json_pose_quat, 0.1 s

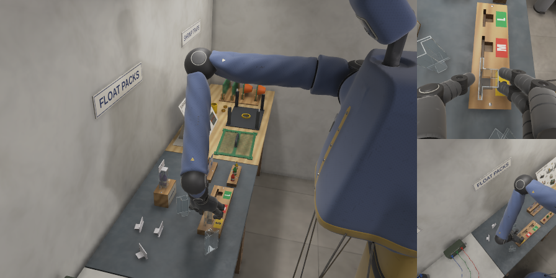R 566 -109 87, -3 -55 -84, -100 -1 4, 41, tips 0 -33 177, 15 31 178, -15 31 178. Base. Camera 288 994 1103, 22 -84 -50, -96 -27 3
{"arm": {"position": [0.566, -0.109, 0.087], "rotation": [0.215, 0.685, -0.670, 0.190], "gripper": 0.041, "thumb": [0.000, -0.033, 0.177], "index": [0.015, 0.031, 0.178], "middle": [-0.015, 0.031, 0.178]}, "base": [0.000, 0.000, 0.000]}

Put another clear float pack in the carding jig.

{"arm": {"position": [0.565, -0.108, 0.101], "gripper": 0.046, "thumb": [0.000, -0.035, 0.177], "index": [0.015, 0.034, 0.178], "middle": [-0.015, 0.034, 0.178]}}
